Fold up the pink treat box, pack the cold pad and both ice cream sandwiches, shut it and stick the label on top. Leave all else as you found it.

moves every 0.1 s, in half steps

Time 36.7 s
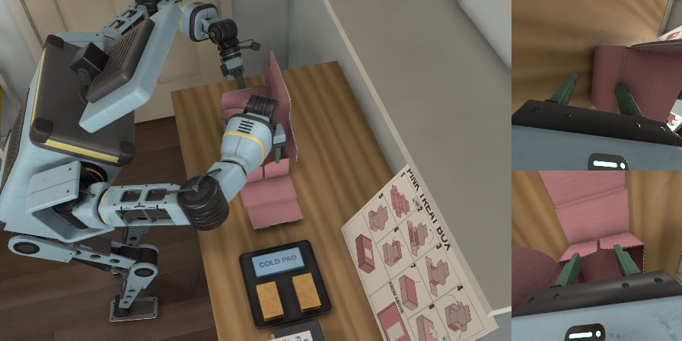C553 R497796480501600501403501476061e464742410 L484801546532573440503435424069e404768624

L527484453517496489500
L519492451522494501500
L513502443530492508500
L512508446534488509500
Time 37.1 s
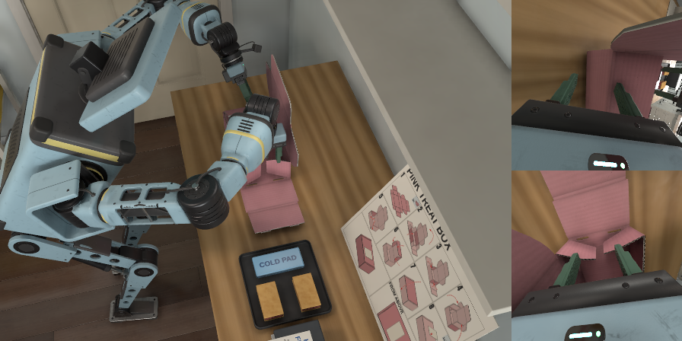C553 R498796480501600500403501476063e464742410 L487798537537580453504448415068e415762618

L508514460536486511500
L504522473536488511496
L502528486538488510500
L499532496538488510486
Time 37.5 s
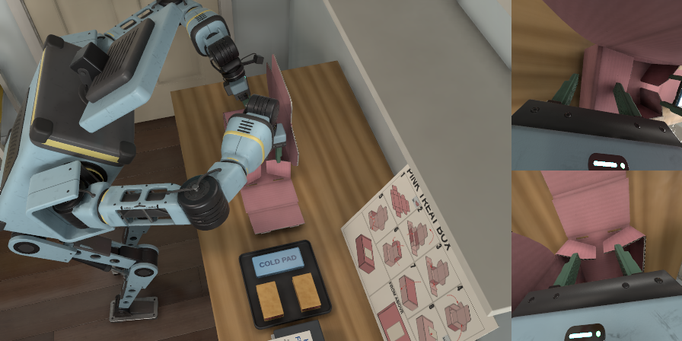C553 R498796480501600501403501476064e464742410 L488800530534591479515473405065e428756606

R498522498 L497536505538488510500e540472447
R498514498 L496538511536488511485
R498510498 L497536517526490508500
R498506498 L497534519515494506483
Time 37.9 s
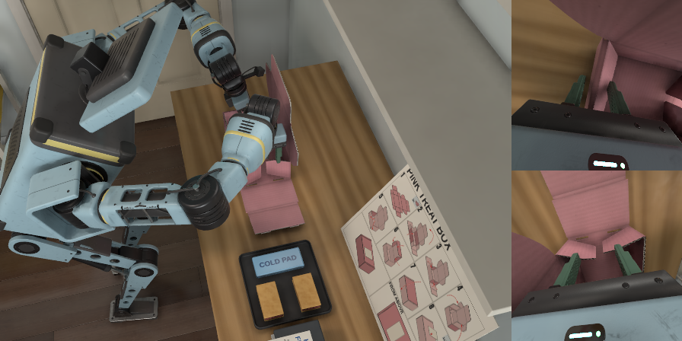C553 R498796480501600501403501476063e464742410 L487806530530595502522495403041e434752597

L495532519
L495528519502500502488
L497526517
L498524514
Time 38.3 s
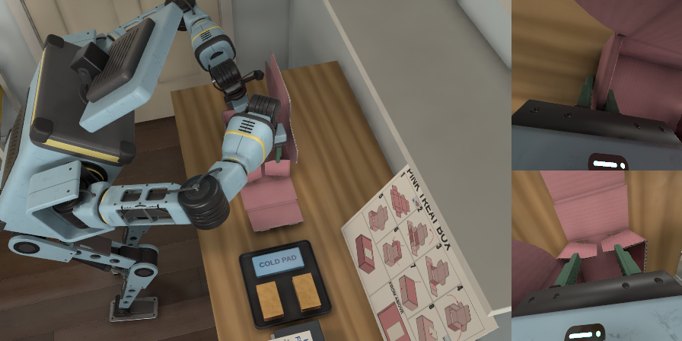C553 R497796480499600500403500476062e464742411 L486813534528596507524500403015e434754599

L500516510
hold
hold
L501504504500500500484
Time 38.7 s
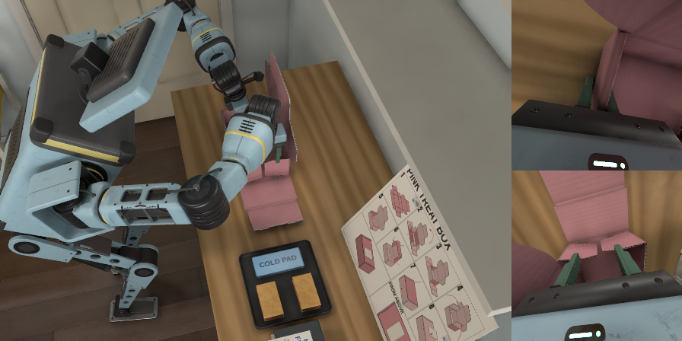C553 R497796480499600500403499476062e464742411 L486814535528596507524500403015e433755599

hold
hold
hold
L500504502
L500514502
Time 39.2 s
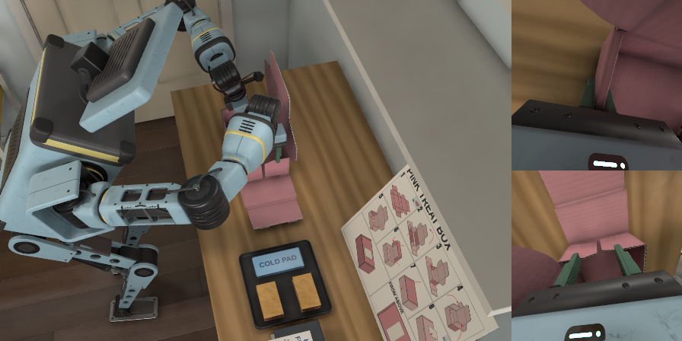C553 R497796480499600500403499476062e464742411 L486814535529596507523500403008e433755600

L500526502
L500538502
L500548502
L500550502
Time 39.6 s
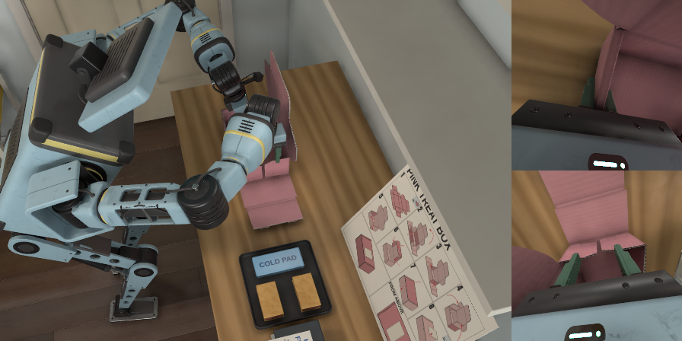C553 R497796480500600501403500476062e464742411 L486815535530595507523500403009e433756599

hold
hold
hold
hold
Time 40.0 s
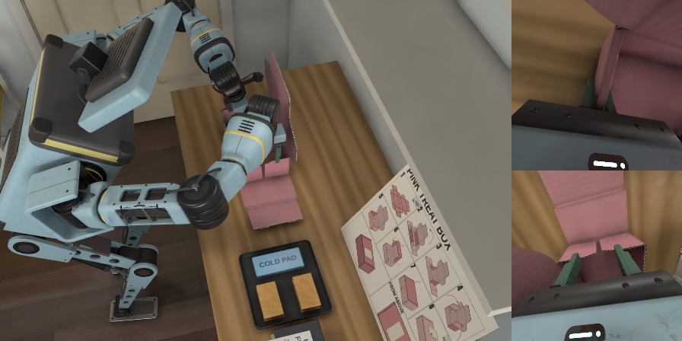C553 R497796480499600500403499476062e464742411 L486815535530595507524500403009e433756600

L500546500501498504507
hold
L502542502498500502507
L504538501
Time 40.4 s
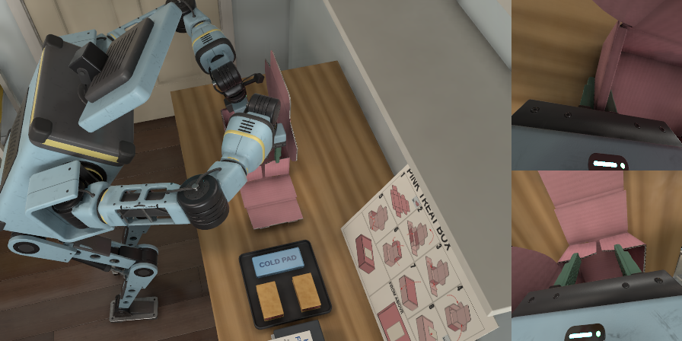C553 R497796480499600500403499476063e464742411 L485816535527596507524500403010e434756599

L504540501
L504544501
hold
hold
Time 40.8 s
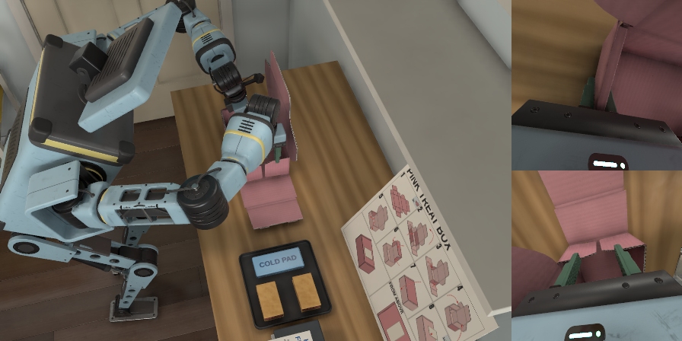C553 R497796480499600500403499476062e464742411 L485816535527596506524500403010e434756599

hold
hold
R504494501
R502480500500500500460
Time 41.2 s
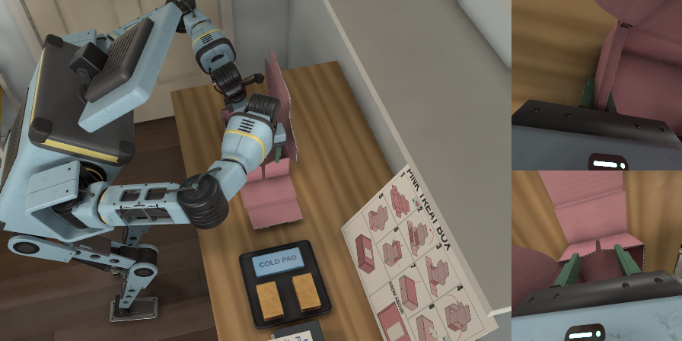C553 R497794480499600500403499476060e464742411 L485816535527596506524500403010e434757599

R494470487500500500460
R487470470500496500460
R496482446500472500462
R509496426500446502500
